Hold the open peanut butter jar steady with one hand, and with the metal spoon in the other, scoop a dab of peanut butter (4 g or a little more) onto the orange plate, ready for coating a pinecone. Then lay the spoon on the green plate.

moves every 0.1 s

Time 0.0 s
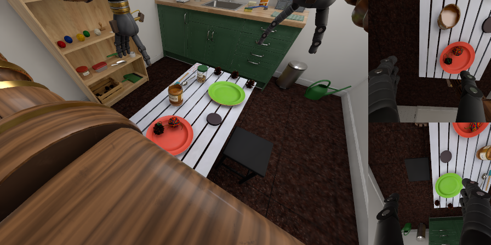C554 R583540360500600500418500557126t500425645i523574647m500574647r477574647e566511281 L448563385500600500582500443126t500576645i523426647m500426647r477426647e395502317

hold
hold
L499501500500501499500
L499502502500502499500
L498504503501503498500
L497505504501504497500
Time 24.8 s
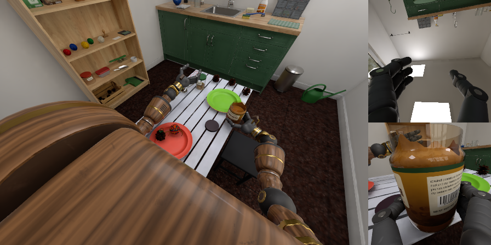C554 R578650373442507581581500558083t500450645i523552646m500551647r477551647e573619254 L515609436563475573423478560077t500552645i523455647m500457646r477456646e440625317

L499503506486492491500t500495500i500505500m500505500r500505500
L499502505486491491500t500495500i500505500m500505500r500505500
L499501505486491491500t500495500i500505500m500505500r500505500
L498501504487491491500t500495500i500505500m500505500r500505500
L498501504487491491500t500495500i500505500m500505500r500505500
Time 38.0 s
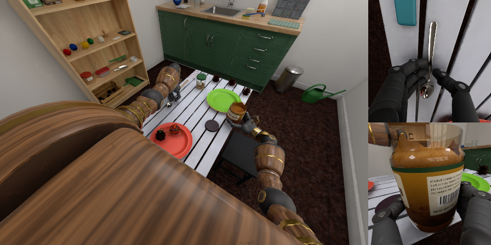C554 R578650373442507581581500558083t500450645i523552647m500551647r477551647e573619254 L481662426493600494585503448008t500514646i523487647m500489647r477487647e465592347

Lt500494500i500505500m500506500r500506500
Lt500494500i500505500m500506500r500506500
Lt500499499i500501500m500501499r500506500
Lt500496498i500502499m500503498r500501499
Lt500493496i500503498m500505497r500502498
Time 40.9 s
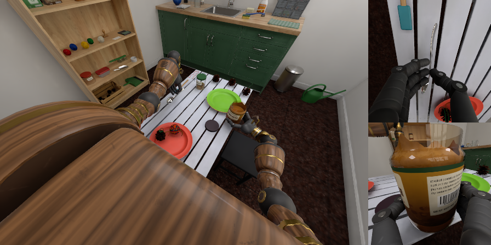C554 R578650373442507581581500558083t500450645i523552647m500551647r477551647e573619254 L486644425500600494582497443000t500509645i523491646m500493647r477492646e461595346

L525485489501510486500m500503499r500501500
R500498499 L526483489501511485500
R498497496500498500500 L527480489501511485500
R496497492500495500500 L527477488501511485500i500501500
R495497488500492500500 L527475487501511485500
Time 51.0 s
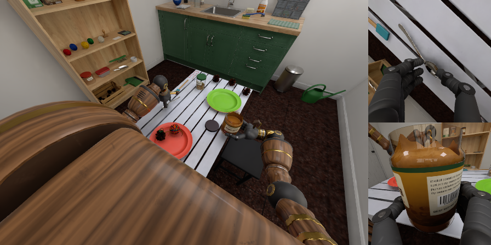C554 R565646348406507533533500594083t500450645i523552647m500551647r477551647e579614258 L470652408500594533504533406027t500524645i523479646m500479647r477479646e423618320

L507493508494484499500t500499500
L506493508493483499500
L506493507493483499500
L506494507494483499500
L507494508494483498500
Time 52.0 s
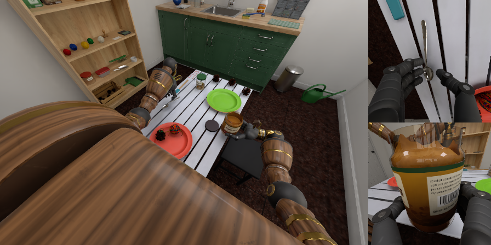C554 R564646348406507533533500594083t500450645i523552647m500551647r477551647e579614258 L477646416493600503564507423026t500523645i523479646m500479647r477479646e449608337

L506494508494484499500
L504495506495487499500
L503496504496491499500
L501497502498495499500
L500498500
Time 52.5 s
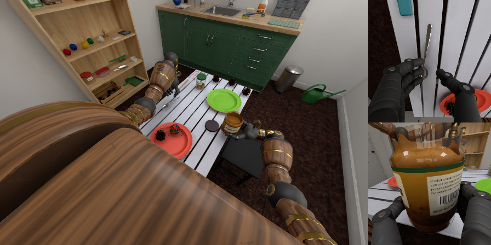C554 R564646348406507533533500594083t500450645i523552647m500551647r477551647e579614258 L479644419495600492579499439026t500523645i523479646m500479647r477479646e456600343

hold
hold
L492504496502500502500
L484510491503500504500
L475516487503500505500
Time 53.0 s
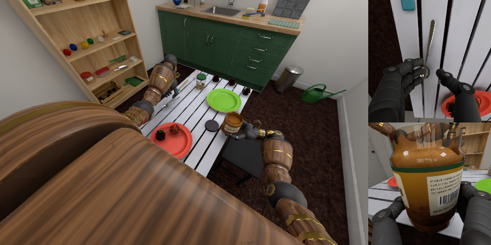C554 R564646348406507533533500594083t500450645i523552647m500551647r477551647e579614258 L476646417492600495579503439026t500523645i523479646m500479647r477479646e452604340

L470519484504500506500
L469520484504500506500
L474519485503500505500
L483516491502500503500
L493514496
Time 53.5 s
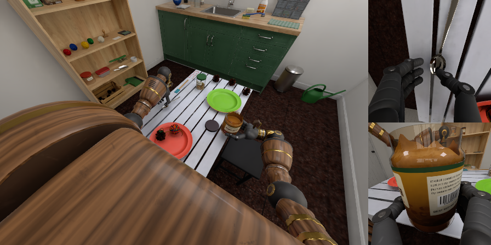C554 R565646348406507533533500594083t500450645i523552647m500551647r477551647e579614258 L462657411483598501578515440026t500523645i523479646m500479647r477479646e439613331

L498511499500500501500
L501510500
L506506502
L510503505
L512502507
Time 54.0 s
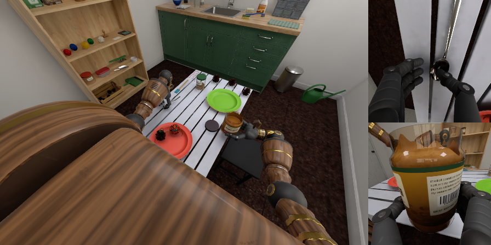C554 R565646348406507533533500594083t500450645i523552647m500551647r477551647e579614258 L463661411482598501578515440025t500522645i523479646m500479647r477479646e443613332

L513502508
R500499500 L513502507
L513500507t500504501
L511496506
L508490505t500504501
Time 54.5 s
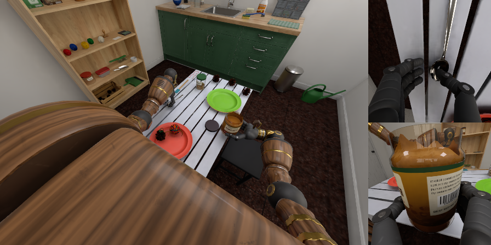C554 R565646348406507533533500594083t500450645i523552647m500551647r477551647e579614258 L470661415482598501578515439025t500522645i523479646m500479647r477479646e451611335

L506482504500500499500t500502500
L507479505499500497500t500500499
L514481512497500494500t500499500
L520486518495499492500
L519491517495499493500
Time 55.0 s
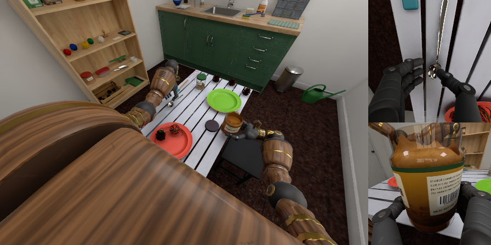C554 R565646348406507533533500594083t500450645i523552647m500551647r477551647e579614258 L477652421490599496579506440026t500523645i523479646m500479647r477479646e457602342

L515493512496500495500
L507495506499500497500
hold
hold
hold
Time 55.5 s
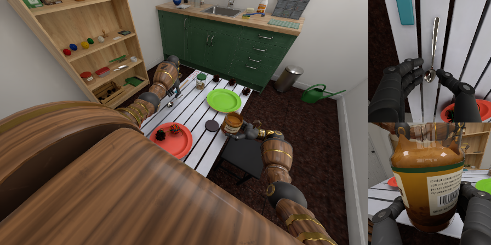C554 R565646348406507533533500594083t500450645i523552647m500551647r477551647e579614258 L481651425495600493580500440026t500523645i523479646m500479647r477479646e461595346

hold
hold
L503501499502500503500t500495500i500504500m500505500r500505500
L506504498504499506500
L509507498507499509500t500495500i500504500
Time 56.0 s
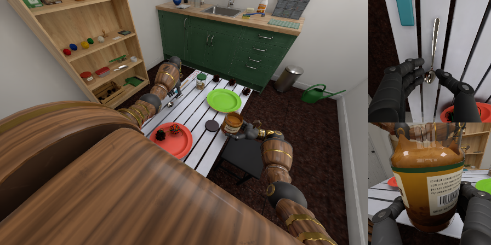C554 R565646348406507533533500594083t500450645i523552647m500551647r477551647e579614258 L482652424490599496580505440020t500520645i523481646m500482647r477482646e463597345

L511509498509499512500t500497499i500501500r500501500
L508511499507498510500t500491497i500504499m500505499r500504499
L504514500505499507500t500498499i500501500m500501500r500501500
L500513501t500494498i500503499m500503499r500503499
L498511500t500503501i500500501m500498500r500499500
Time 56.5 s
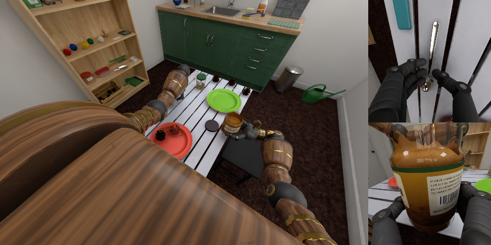C554 R564646348406507533533500594083t500450645i523552647m500551647r477551647e579614258 L485659425476597507579524443010t500514643i523484646m500486646r477485646e469601340

L497508501
L498507500r500499501
L499504500
L499503500
hold
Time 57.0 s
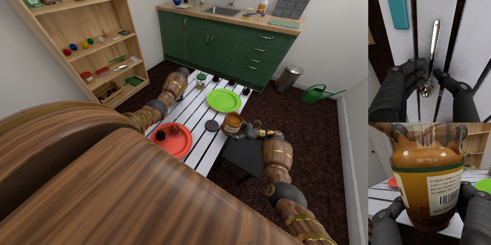C554 R564646348406507533533500594083t500450645i523552647m500551647r477551647e579614258 L484662425476597507579524443014t500516644i523484647m500484646r477484647e469601341

Lt500501501
hold
hold
L501499499t500502501
L501499498
hold
L500499499
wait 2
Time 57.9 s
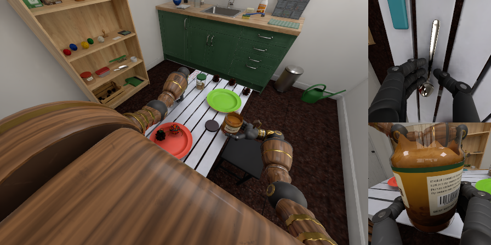C554 R565646348406507533533500594083t500450645i523552647m500551647r477551647e579614258 L485662425476597507579524443015t500517645i523484647m500484646r477484647e469601340

hold
hold
L500500500
Lt500502500
L500500500
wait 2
Lt500497501i500505500m500504500r500505500
Lt500496501i500506500
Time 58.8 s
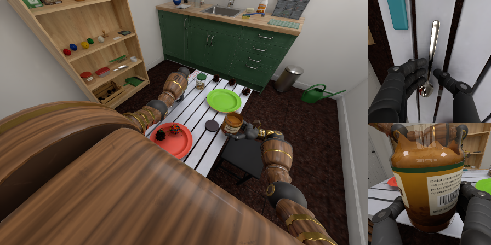C554 R565646348406507533533500594083t500450645i523552647m500551647r477551647e579614258 L485662425476597507579524443013t500516645i523486647m500486646r477486647e469601341

Lt500496500m500504500r500506500
Lt500494500i500506500m500505500r500506500
Lt500494500i500506500m500505500r500506500
Lt500500499i500506499m500505500r500501499
Lt500501499i500501499m500505500
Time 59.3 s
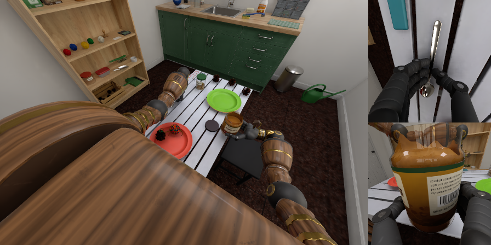C554 R565646348406507533533500594083t500450645i523552647m500551647r477551647e579614258 L485662425476597507579524443004t500513646i523492648m500491647r477490648e469601341

Lt500496498i500503498m500501499r500504498
Lt500491497i500503499m500501499r500505499
hold
hold
Lt500493498i500504498m500502499r500505498
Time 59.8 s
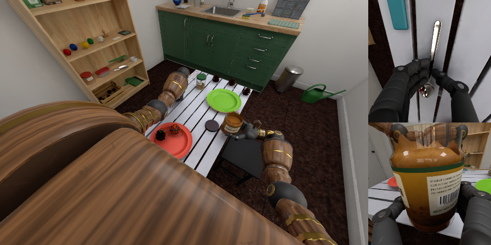C554 R564646348406507533533500594083t500450645i523552647m500551647r477551647e579614258 L485662425476597507579524443003t500512645i523492647m500491647r477490648e469601341

Li500505498m500503499r500506498
hold
hold
L500497500
L500495500
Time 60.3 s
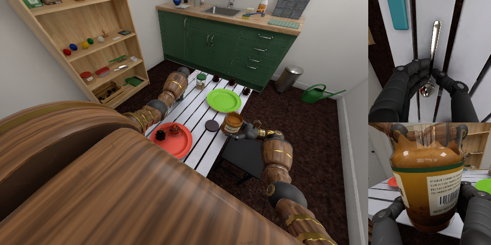C554 R565646348406507533533500594083t500450645i523552647m500551647r477551647e579614258 L485662425476597507579524443003t500512645i523492647m500491647r477491647e469601341

L499493500
L499490499
L500486499
L500483499
L500485499
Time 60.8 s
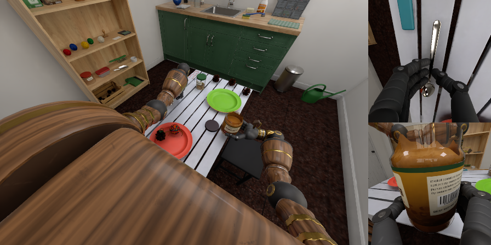C554 R564646348406507533533500594083t500450645i523552647m500551647r477551647e579614258 L485655425476597507579524443003t500512645i523492647m500491647r477491647e468601341

L499489499
L499493500
hold
hold
hold
L502497499500500499500
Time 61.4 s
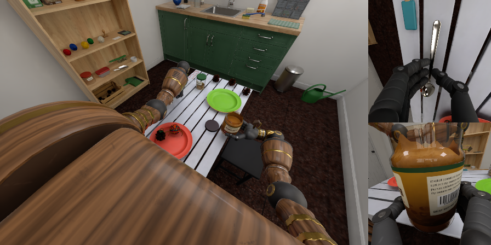C554 R565646348406507533533500594083t500450645i523552647m500551647r477551647e579614258 L485653425476597507579524443003t500512645i523492647m500491647r477491647e468601341

L505495498499502497500
L509492497498503494500
L512489496498504492500
L516486496498506490500
L519484495497507489500
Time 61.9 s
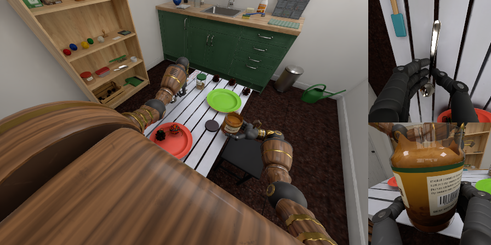C554 R565646348406507533533500594083t500450645i523552647m500551647r477551647e579614258 L492648423490599505576510436003t500512645i523492647m500491647r477491647e467601341

L522481494497508487500r500504499
L525478493498509486500
L526476492498510485500
L526474491498510485500
L526474490499510485500
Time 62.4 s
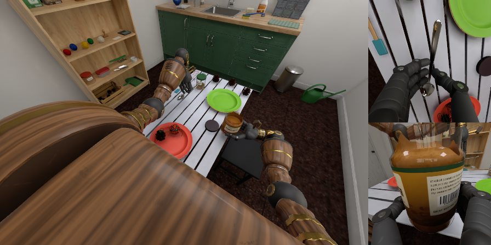C554 R565646348406507533533500594083t500450645i523552647m500551647r477551647e579614258 L507635419518598500563489423003t500512645i523492647m500491647r477491648e465600342

L527473489499511485500
L527473487499511485500
L527472486500511485500
L525473484500511485500
L525473483500511485500
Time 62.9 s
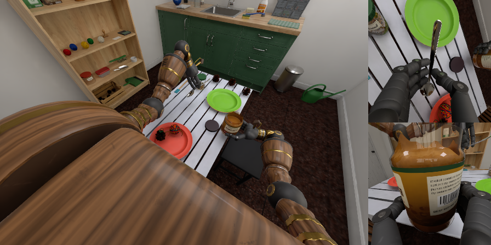C554 R564646348406507533533500594083t500450645i523552647m500551647r477551647e579614258 L523620411544590493539474412003t500512645i523492647m500491647r477491648e465600342

L525473481499511485500
L524473479499512486500
L523475478500512486500
L523476477500512486500
L522476475500512486500
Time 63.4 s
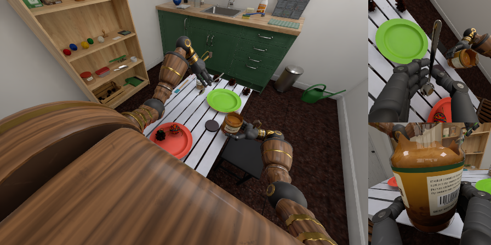C554 R565646348406507533533500594083t500450645i523552647m500551647r477551647e579614258 L537606399563575480510467406003t500512645i523492647m500491647r477491648e466600342

L521477474500512486500
L520480473499513487500
L519481472499513487500
L518483472500513487500
L517485471500513487500
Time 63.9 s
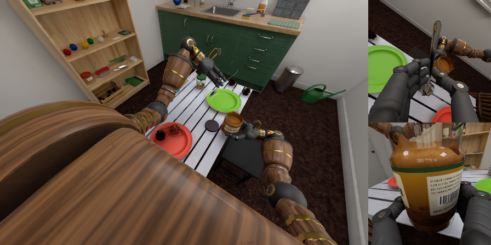C554 R564646348406507533533500594083t500450645i523552647m500551647r477551647e579614258 L548596383573558463479468408003t500512645i523492647m500491647r477491648e469603339

L516486471499513486500i500503499r500505498
L515487471500513486500
L514489471500513487500
L514492471500513487500
L514494471500512487500
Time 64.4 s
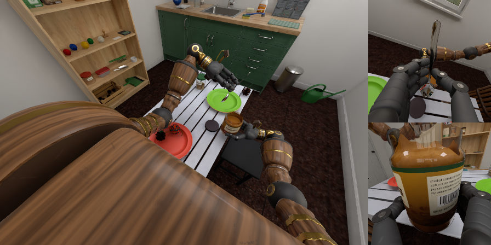C554 R565646348406507533533500594083t500450645i523552647m500551647r477551647e579614258 L556590368574541446452476416003t500512645i523491647m500491647r477491648e474607334

L513495471500512487500
L512496471500512486500
L511499471500512486500
L510503475500510488500
L508509479500508490500
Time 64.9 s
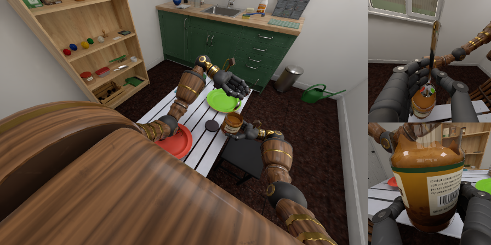C554 R564646348406507533533500594083t500450645i523552647m500551647r477551647e579614258 L562589353568523431431491429003t500512645i523491647m500491647r477491648e480612327

L505517486501505494500
L502524493501503497500
L500526497501502499500
L499524499501500501500
L499521499
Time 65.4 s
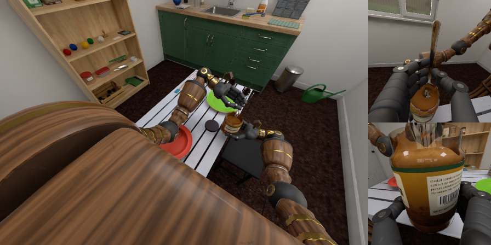C554 R564646348406507533533500594083t500450645i523552647m500551647r477551647e579614258 L563603349566520427426496432003t500512645i523491647m500491647r477491648e481616322

L500518499502500501500
L500516499502500502500
L499514499
L499511500501500501500
Rt500536493i500479499m500478499r500478499 L499507500
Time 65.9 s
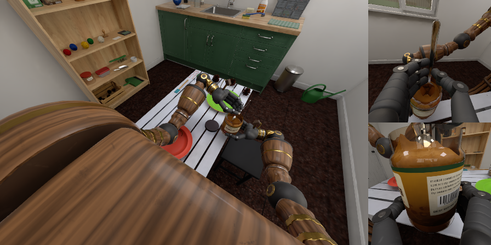C554 R565646348406507533533500594083t500450645i523552647m500551647r477551647e579614258 L563611349565523428426496432003t500512645i523491647m500491647r477491648e480618321

hold
L500500499
hold
hold
hold
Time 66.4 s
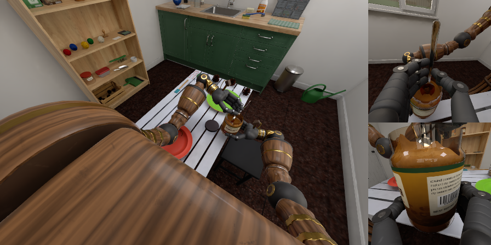C554 R564646348406507533533500594083t500450645i523551647m500551647r477551647e579614258 L564612349565523428426496432003t500512645i523491647m500491647r477491648e480618321

hold
hold
Lt500494498
Lt500497499i500502499m500501499r500502499
Lt500501500i500499500m500499500r500499500
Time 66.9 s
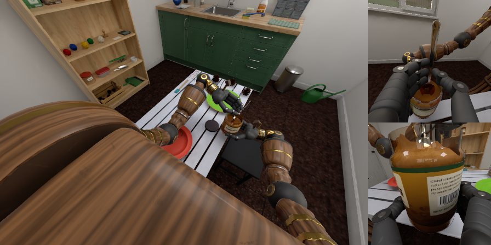C554 R564646348406507533533500594083t500450645i523551647m500551647r477551647e579614258 L564611349565523428426496432004t500512646i523491648m500491646r477491648e480618321

Lt500502500i500498500m500498500r500498500
Lt500503500i500497500m500497500r500497500
Lt500504500i500496500m500496500r500496500
Lt500509499i500489499m500490500r500489499
hold
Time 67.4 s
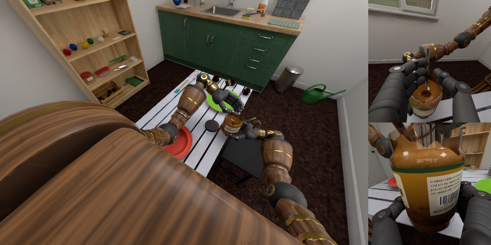C554 R564646348406507533533500594083t500450645i523551646m500551647r477551647e579614258 L564611349565523428426496432013t500517646i523486647m500486647r477486648e480618321

Lt500505499i500493499r500493499
Li500497500
hold
hold
hold
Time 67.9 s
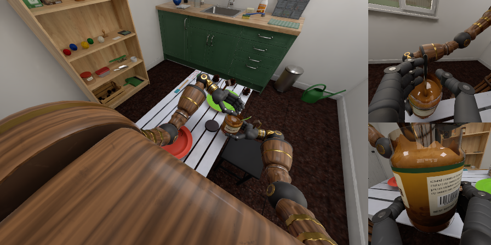C554 R564646348406507533533500594083t500450645i523551646m500551647r477551647e579614258 L564611349565523428426496432024t500522645i523479647m500480647r477479647e480618321

hold
hold
hold
hold
hold
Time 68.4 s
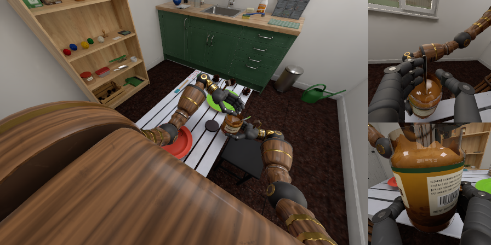C554 R564646348406507533533500594083t500450645i523551646m500551647r477551647e579614258 L564611349565523428426496432024t500522645i523479647m500480647r477479647e480618321

hold
hold
hold
hold
hold
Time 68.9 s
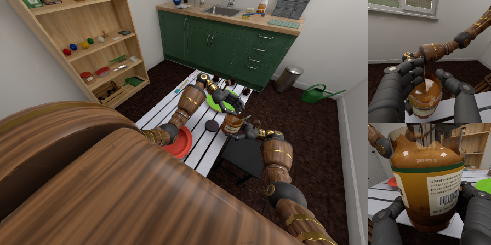C554 R564646348406507533533500594083t500450645i523551646m500551647r477551647e579614258 L564611349565523428426496432024t500522645i523479647m500480647r477479647e480618321

hold
hold
hold
hold
hold
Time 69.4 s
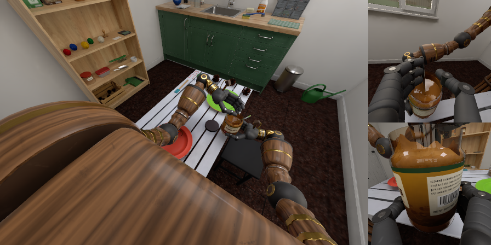C554 R564646348406507533533500594083t500450645i523551646m500551647r477551647e579614258 L564611349565523428426496432024t500522645i523479647m500480647r477479647e480618321

hold
hold
hold
hold
hold
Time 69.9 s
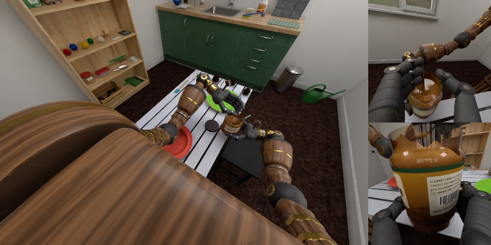C554 R565646348406507533533500594083t500450645i523551646m500551647r477551647e579614258 L564611349565523428426496432024t500522645i523479647m500480647r477479647e480618321

hold
hold
hold
hold
hold
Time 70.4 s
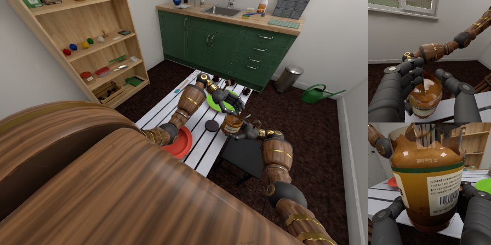C554 R564646348406507533533500594083t500450645i523551646m500551647r477551647e579614258 L564611349565523428426496432024t500522645i523479647m500480647r477479647e480618321

hold
hold
hold
hold
hold
